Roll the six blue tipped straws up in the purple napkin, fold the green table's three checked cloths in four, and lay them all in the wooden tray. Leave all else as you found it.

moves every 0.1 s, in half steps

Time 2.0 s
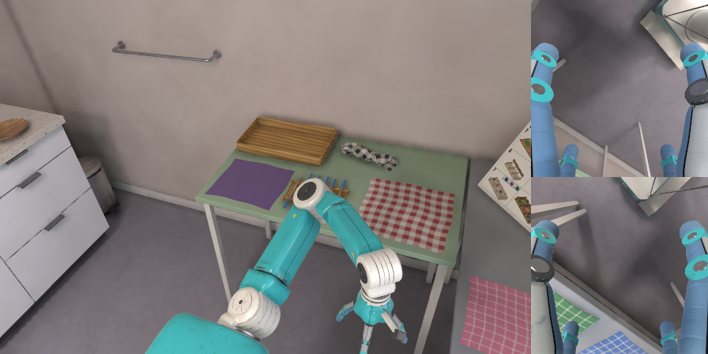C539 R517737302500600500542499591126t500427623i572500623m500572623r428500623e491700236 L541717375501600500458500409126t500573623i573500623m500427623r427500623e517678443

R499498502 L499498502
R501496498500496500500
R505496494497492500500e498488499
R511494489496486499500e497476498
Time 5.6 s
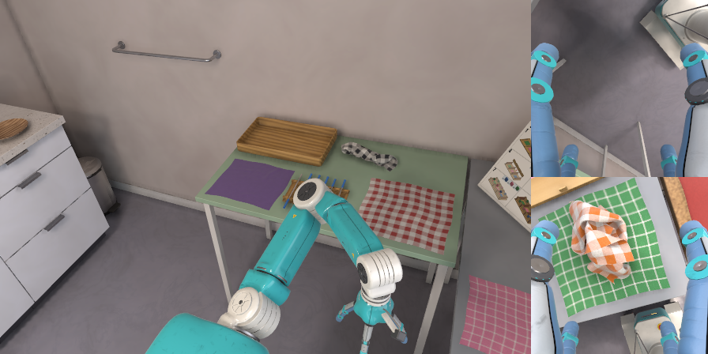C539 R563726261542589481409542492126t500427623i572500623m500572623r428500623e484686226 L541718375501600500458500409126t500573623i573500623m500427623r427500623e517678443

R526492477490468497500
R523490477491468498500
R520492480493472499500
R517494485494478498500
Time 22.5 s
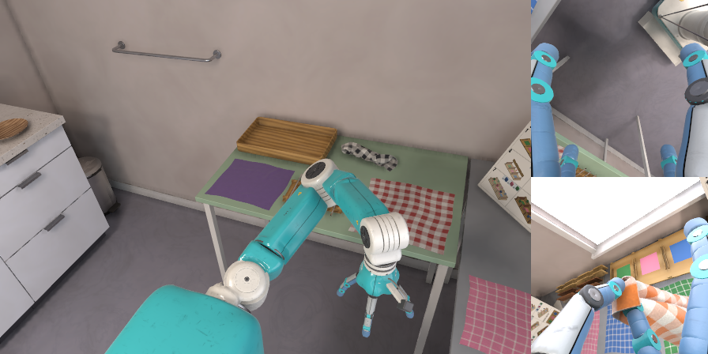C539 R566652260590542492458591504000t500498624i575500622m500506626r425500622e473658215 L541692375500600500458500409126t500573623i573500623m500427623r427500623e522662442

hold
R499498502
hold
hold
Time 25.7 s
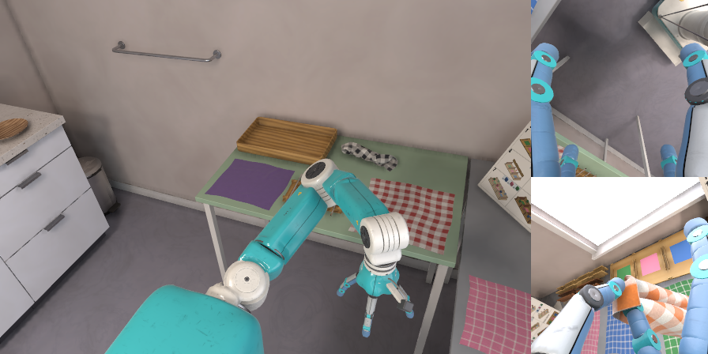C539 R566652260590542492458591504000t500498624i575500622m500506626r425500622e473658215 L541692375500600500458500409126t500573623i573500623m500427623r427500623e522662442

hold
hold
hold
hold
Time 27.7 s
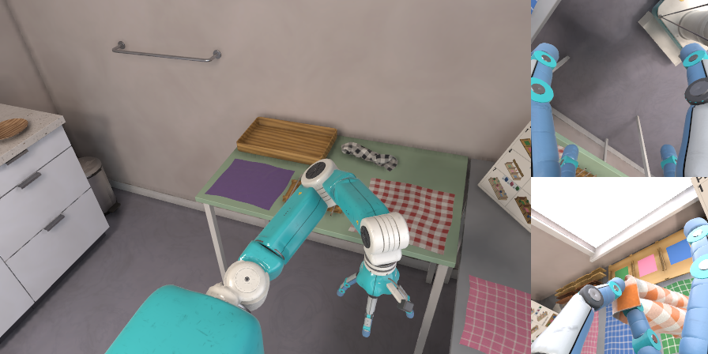C539 R563651257590542489458591505000t500498624i575500622m500506626r425500622e471658213 L541692375500600500458500409126t500573623i573500623m500427623r427500623e522662442

R455488460500514500500
R447486454500518500500
R441486449500520500500
R439484448500520500500
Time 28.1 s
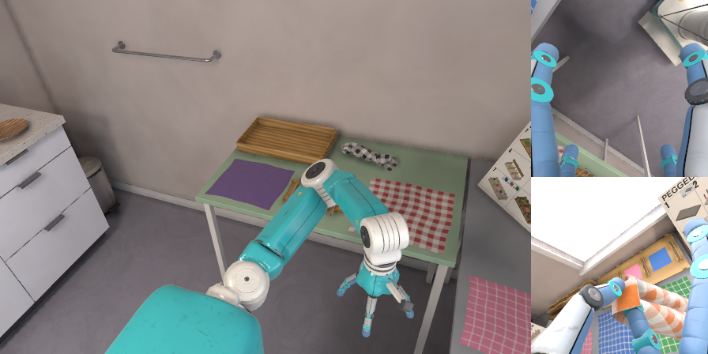C539 R551649246588542477460591511000t500498624i575500622m500506626r425500622e464656207 L541692375500600500458500409126t500573623i573500623m500427623r427500623e522662442

R440486446500520500500
R440486446500518500500
R439486448502518501500
R439484448500520500500
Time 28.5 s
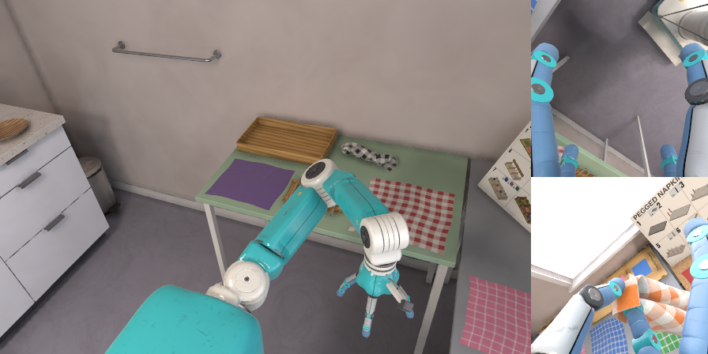C539 R537646234584542465462591517000t500498624i575500622m500506626r425500622e455654200 L541692375500600500458500409126t500573623i573500623m500427623r427500623e522662442

R441484449499520502500
R442486447499520502500
R440486446500520500500
R440486446500520500500
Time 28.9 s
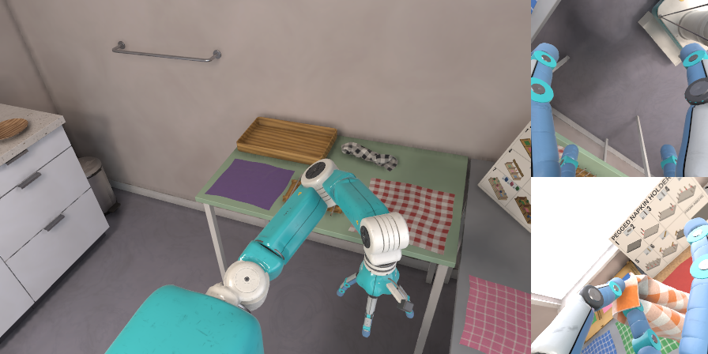C539 R524644222577542452464591522000t500498624i575500622m500506626r425500622e445652195 L541692375500600500458500409126t500573623i573500623m500427623r427500623e522662442

R440484446500520500500
R442484447502518501500
R442486447502518501500
R446486453500518500500e450490489
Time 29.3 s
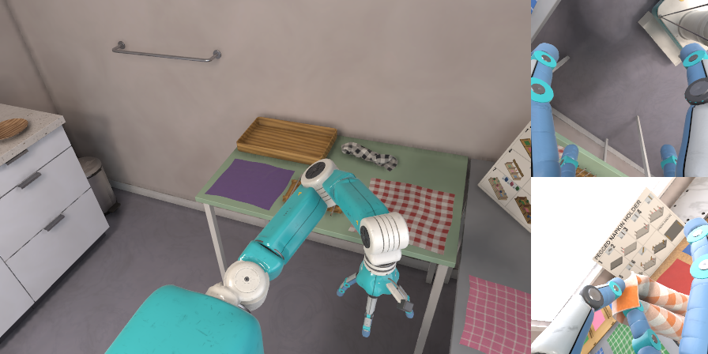C539 R511641210570542442468591527000t500498624i575500622m500506626r425500622e434651191 L540692375500600500458500409126t500573623i573500623m500427623r427500623e522662442

R452488458500516500500e446484494
R460490467500514500500e455486496
R471492475500510500500
R487494487
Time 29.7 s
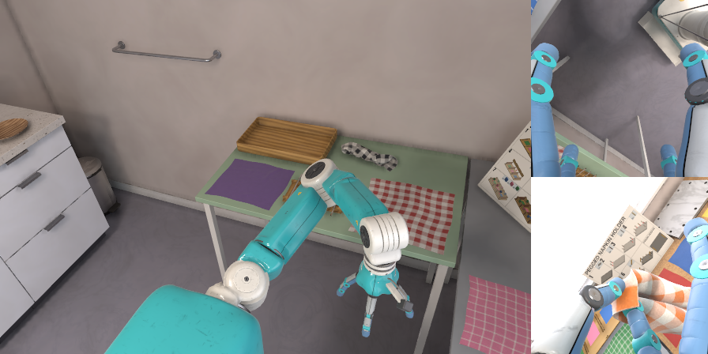C539 R504639204565542437470591530000t500498624i575500622m500506626r425500622e425649190 L540692375500600500458500409126t500573623i573500623m500427623r427500623e522662442

R497498498
hold
hold
hold
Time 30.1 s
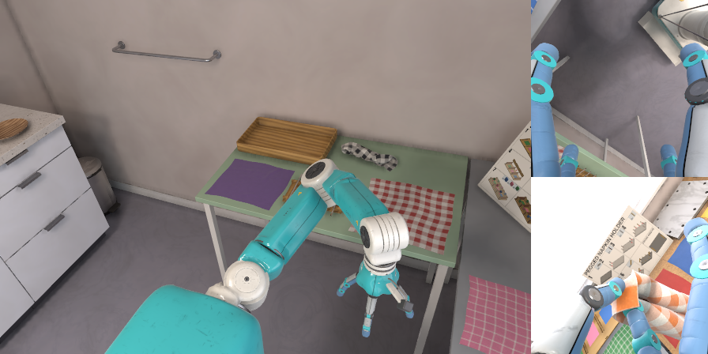C539 R504640203565542436470591530000t500498624i575500622m500506626r425500622e424649190 L540692375500600500458500409126t500573623i573500623m500427623r427500623e522662442

B500500503
B500500508
B500500515
R496496502 B500500522
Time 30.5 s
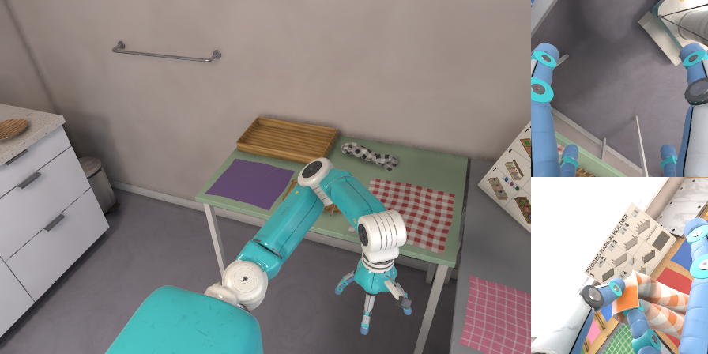C539 R507640205566542438469591529000t500498624i575500622m500506626r425500622e427649190 L539692378500600500460500408126t500573623i573500623m500427623r427500623e520662443

B500501528
R499496502 L498498503 B500502533
B500503537
R502498501 B500504542
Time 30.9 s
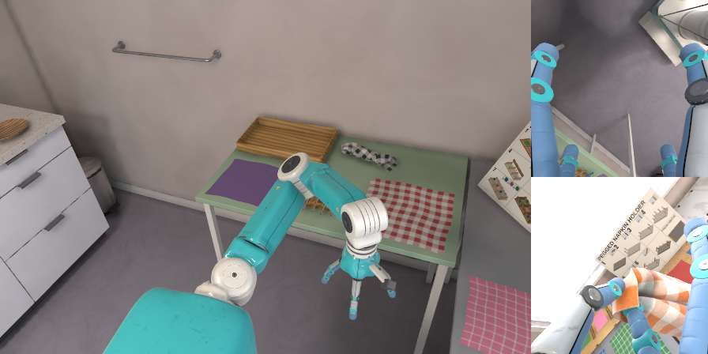C539 R519639212572542445467591526000t500498624i575500622m500506626r425500622e439649189 L533692388500600500470500405126t500573623i573500623m500427623r427500623e508662450

B500505548
B500506552
B500508556
R500498500 L499498502 B500509560
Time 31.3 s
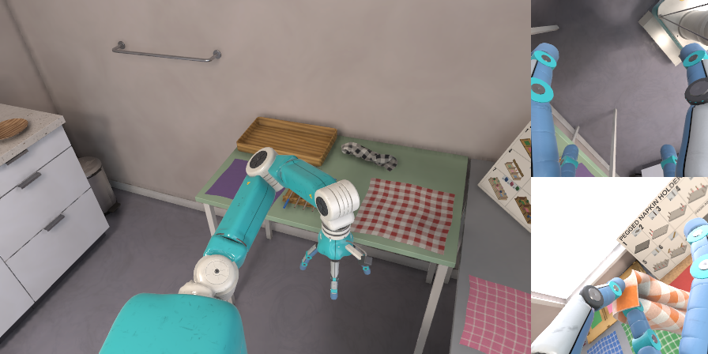C539 R533639224579542456463591521000t500498624i575500622m500506626r425500622e460649190 L523692400501600500483500401126t500573623i573500623m500427623r427500623e488662459

B501511564
R500498503 B501513568
B501514571
B502516575
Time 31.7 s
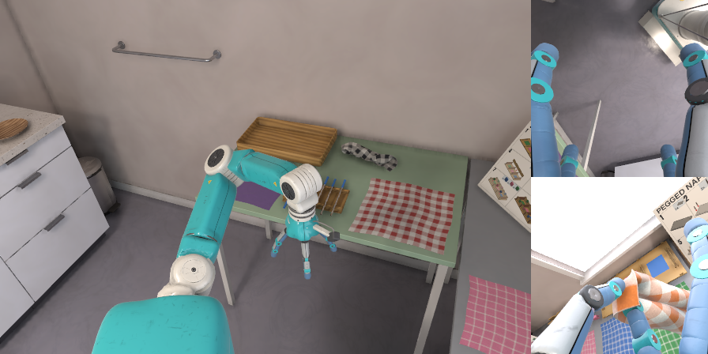C539 R552640245586542472460591513000t500498624i575500622m500506626r425500622e487649197 L507693415501600500503500400126t500573623i573500623m500427623r427500623e460662466

B503518578
L500498503 B504520578
B504522576
B504524575
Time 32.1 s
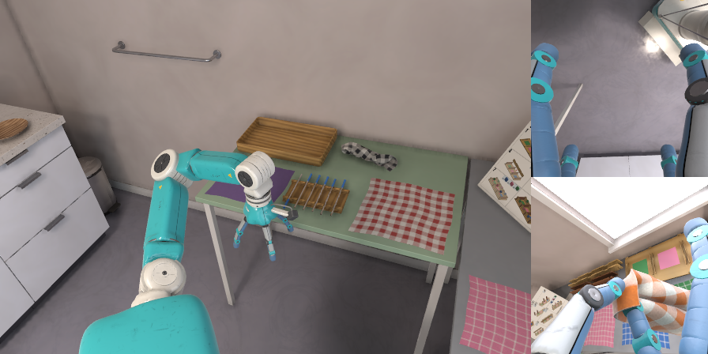C539 R571639280591542498458591501000t500498624i575500622m500506626r425500622e519649214 L479692430501600500532500405126t500573623i573500623m500427623r427500623e424662466

B503527572
B503529573
B502531576
B502534573
